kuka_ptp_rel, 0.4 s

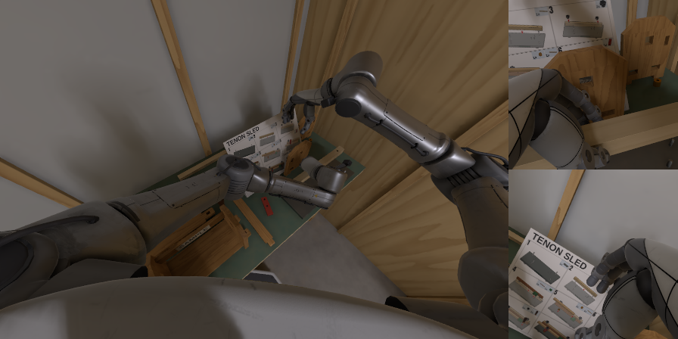R joints 53 47 -40 121 63 -75 31, 614 -85 1200, -3 11 -99, 71 70 6, 55, tips 13 15 134, 25 87 135, 6 87 136, -12 87 131. L joints 63 -8 -93 62 16 -85 155, 636 -221 938, 40 -31 -86, -70 -71 -6, 24, tips 15 -26 134, 26 -65 135, 7 -66 135, -11 -67 131. Torso joints 891. Base. Head 6 53. Camera 131 5 1581, 59 6 -81, 10 -99 0

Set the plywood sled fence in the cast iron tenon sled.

R: PTP_REL {A1 -0.01, A2 -0.04, A3 -0.04, A4 -0.05, A5 -0.05, A6 0.02, A7 -0.01}
R: GRIP(55.7)
L: PTP_REL {A1 1.28, A2 1.05, A3 -2.52, A4 0.26, A5 1.81, A6 1.57, A7 2.18}
L: GRIP(8.5)
